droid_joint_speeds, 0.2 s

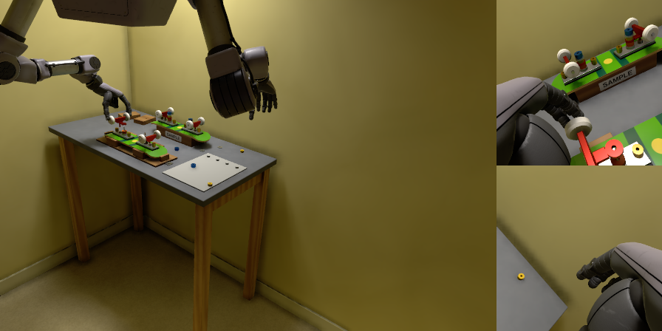R joints -36 30 139 9 -65 24, 306 -329 1006, 0 0 -100, 100 0 0, 96, tips 15 -12 123, 26 105 124, 5 106 125, -16 106 122, -40 102 103. L joints -35 18 126 34 -56 -7, 271 246 902, -10 -25 -96, -96 28 2, 80, tips 15 0 124, 25 -95 125, 5 -95 125, -12 -43 55, -28 -41 51. Torso joints 764. Base. Camera -824 -662 1348, 87 26 -43, 33 -94 8

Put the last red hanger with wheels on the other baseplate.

[0.00, 0.00, 0.00, 0.00, 0.00, 0.00, 0.00, 0.000, 0.000, 0.000, 0.000, 0.000, 0.000, 0.000, 0.000, 0.000, 0.000, 0.000, 0.000, 0.000, 0.000, 0.000, 0.01, -0.02, -0.06, 0.01, 0.03, -0.05, 0.32, 0.000, 0.000, 0.000, 0.000, 0.000, 0.000, 0.000, 0.000, 0.000, 0.000, 0.000, 0.000, 0.000, 0.000, 0.000, 0.000, 0.000, 0.000, 0.00]
